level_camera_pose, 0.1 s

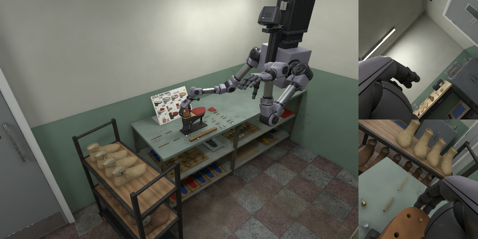R 22 1031 1704, -1 100 -2, -83 -2 -56, 69, tips 15 3 125, 24 87 126, 5 88 125, -12 43 56, -28 39 51. L 337 499 1026, -52 75 -40, 72 64 26, 96, tips 15 12 123, 26 -105 124, 5 -106 125, -16 -106 122, -40 -102 103. Base. Camera 1232, -2 54 84, 100 3 0
R506758676499600498417498444069t500500500i500500500m500500500r500500500l500500500 L584625507448575460572564526096t500500500i500500500m500500500r500500500l500500500 B500500500

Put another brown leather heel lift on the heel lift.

R506759676499600498417498444054t501522499i499489500m500489498l500500501
